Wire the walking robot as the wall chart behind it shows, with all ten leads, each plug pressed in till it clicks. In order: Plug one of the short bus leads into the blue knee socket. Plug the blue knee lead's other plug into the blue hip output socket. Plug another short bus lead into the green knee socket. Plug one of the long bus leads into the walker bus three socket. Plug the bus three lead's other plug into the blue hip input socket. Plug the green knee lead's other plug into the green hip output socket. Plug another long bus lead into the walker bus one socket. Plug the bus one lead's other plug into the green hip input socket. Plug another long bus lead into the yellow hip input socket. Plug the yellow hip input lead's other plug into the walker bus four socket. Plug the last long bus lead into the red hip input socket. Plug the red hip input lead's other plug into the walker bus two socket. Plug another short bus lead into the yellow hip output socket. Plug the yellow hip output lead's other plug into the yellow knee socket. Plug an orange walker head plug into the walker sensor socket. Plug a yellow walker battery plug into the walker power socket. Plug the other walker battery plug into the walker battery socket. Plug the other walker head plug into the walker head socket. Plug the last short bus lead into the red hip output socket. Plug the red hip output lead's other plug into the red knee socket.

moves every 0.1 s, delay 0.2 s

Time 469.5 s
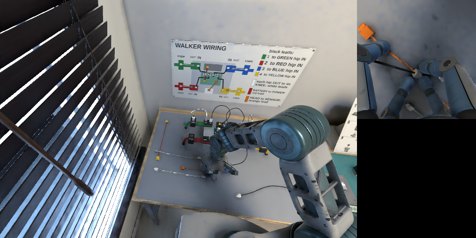C549 R539700338499600501400499500068t500429658i520500658m500517659r480500657e560575303

Rm500494497
hold
Rm500495497
Rm500495497
hold
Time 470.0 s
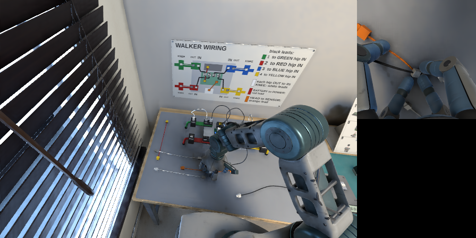C549 R539701339499600500400499498068t500429658i520500658m500516657r480500657e560576303

hold
Rm500495498
Rm500495499
Ri499500499
hold
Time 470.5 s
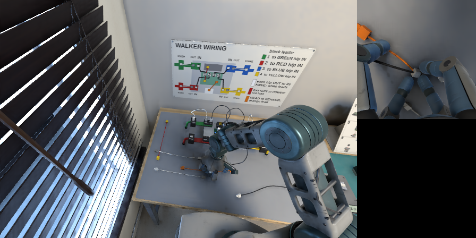C549 R539701339499600500400499498068t500429658i520500658m500516657r480500657e560576303

Rm500495500
Ri498500500r502500500
Ri494500500r506500500
Rm500495498
Ri494500500r506500500
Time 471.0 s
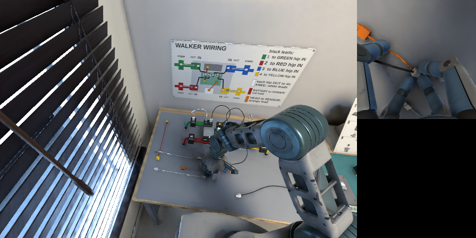C549 R539700339499600500400499498067t500429658i518500657m500515658r482500658e560575303

Ri494500500m500497497r506500500
Ri494500500m500499498r506500500
R503505499m500499498r506500500
Ri494500500
Ri493500499r508500498
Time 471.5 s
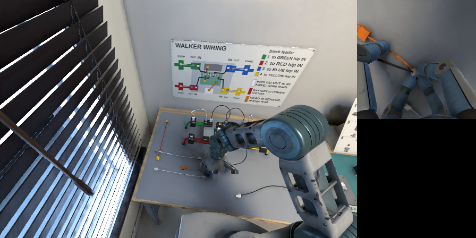C549 R539700339499600500400499498066t500429658i515500659m500515656r486500660e560575304

Ri492500498m500501501r511500496
Ri489500495r514500493
Ri486500493
hold
hold
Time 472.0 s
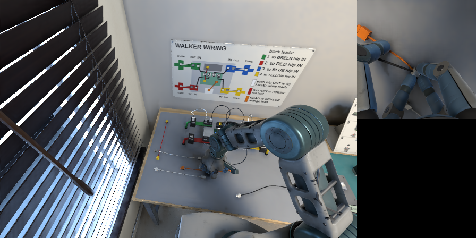C549 R539700339499600500400499498067t500429658i514500660m500516657r487500660e560575304

R503503499
R503498499
R502493499i486500493
R501489500e504496491
R500487500e504495491
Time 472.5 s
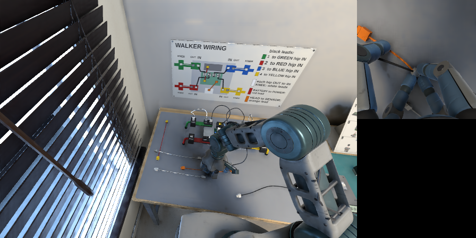C549 R540698338500600500400500499067t500429658i514500660m500516657r487500660e560574302

R500487499
R500491500
hold
hold
R499501501
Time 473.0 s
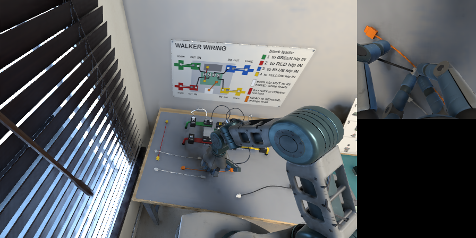C549 R540694338500600500400500499067t500429658i514500660m500516657r487500660e562572299

R499506501
R500512500501500500500
R500515500
R500514500
R500509500
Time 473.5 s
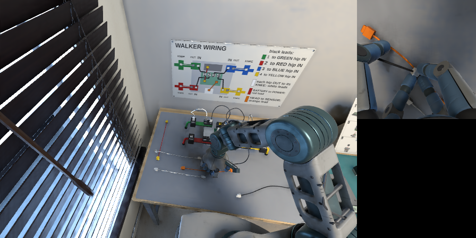C549 R540698338500600500400500499067t500429658i514500660m500516657r487500660e561574301

hold
hold
hold
Ri506500500r494500500
hold
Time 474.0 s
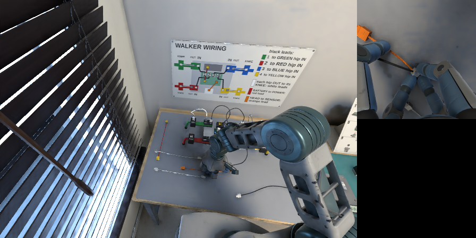C549 R540700338500600500400500499067t500429658i514500660m500516657r486500660e560576302

Ri506500500r494500500
Ri505500500r495500500
Ri505500501
Ri502500501r500500501
Ri499500501r502500500
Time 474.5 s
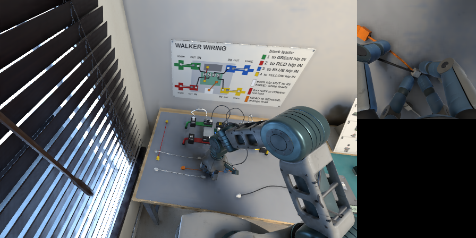C549 R540700338500600500400500499067t500429658i521500659m500516657r479500660e560576302

Ri496500501r503500500
Ri494500500r505500499
Ri493500499r502500500
hold
Ri495500497r499500500
